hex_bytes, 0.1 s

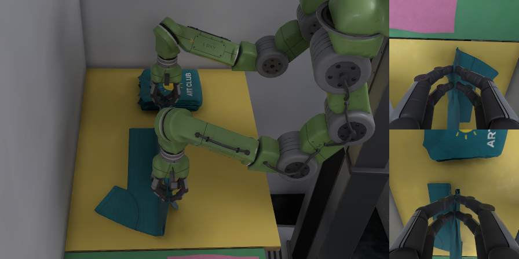R -26 1140 1288, -3 100 0, 100 3 7, 1, tips 18 -6 146, 18 10 146, -18 9 147, -18 -8 147. L 0 1139 917, -3 100 0, -100 -3 -7, 1, tips 18 8 147, 18 -9 146, -18 -7 147, -18 10 147. Base. Camera 1293, 4 70 71, 100 -6 0

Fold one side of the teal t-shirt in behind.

7FF8298288188007FFFFF8008008008008008008008008008008008007FF7D78297EB8007FEFF3800800800800800800800800800800800800800800800
